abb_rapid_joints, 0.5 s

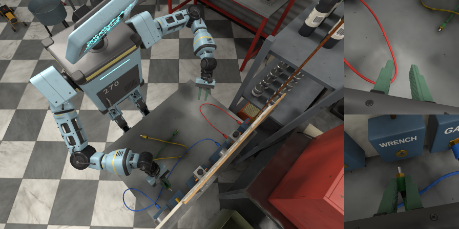R joints 57 26 -57 85 18 -65 51, 621 -166 59, 67 1 -74, 2 -100 1, 14. L joints 47 84 -56 116 99 -38 -36, 409 340 125, 37 -53 -76, -81 -59 1, 29. Torso joints 499. Base. Camera 717 -178 1096, -33 28 -90, 69 72 -3
T_ROB_R: MoveAbsJ [56.8,25.8,-57.1,85.3,17.8,-65.0,50.8], vmax, fine, tool0;
T_ROB_R: g_MoveTo 14.3;
T_ROB_L: MoveAbsJ [46.7,83.8,-56.2,115.5,99.4,-37.5,-35.7], vmax, fine, tool0;
T_ROB_L: g_MoveTo 28.6;
Set_torso [498.8];
Set_base [0.0,0.0,0.0];

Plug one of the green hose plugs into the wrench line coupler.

T_ROB_R: MoveAbsJ [56.9,25.4,-57.1,84.5,17.9,-64.6,50.4], vmax, fine, tool0;
T_ROB_R: g_MoveTo 0.0;
T_ROB_L: MoveAbsJ [46.7,83.8,-56.2,115.5,99.5,-37.5,-35.7], vmax, fine, tool0;
Set_base [-0.1,0.0,0.0];
